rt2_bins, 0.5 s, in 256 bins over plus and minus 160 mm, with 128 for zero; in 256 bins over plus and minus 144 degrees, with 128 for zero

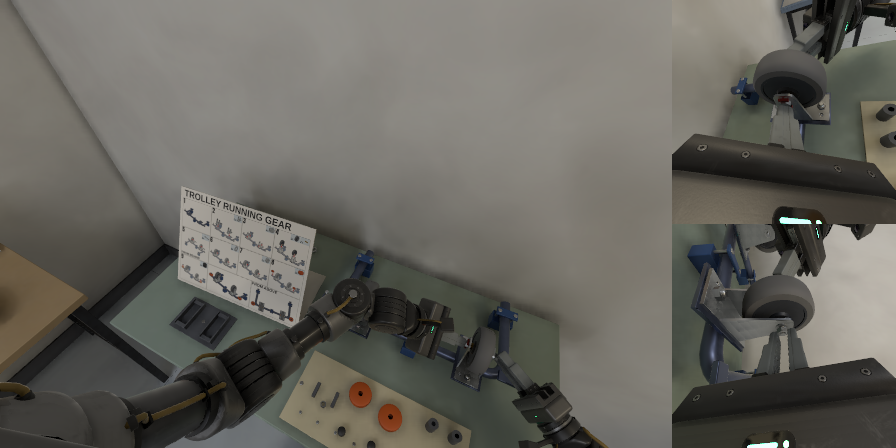R 422 -305 136, 78 61 10, -16 5 99, 12. L 450 -215 136, 7 -82 -56, -83 26 -49, 0. Base. Camera 130 13 816, 68 10 -73, 15 -99 0

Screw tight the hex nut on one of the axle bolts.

0 129 128 127 140 161 133 255 128 128 128 128 128 128 255 128 128 128
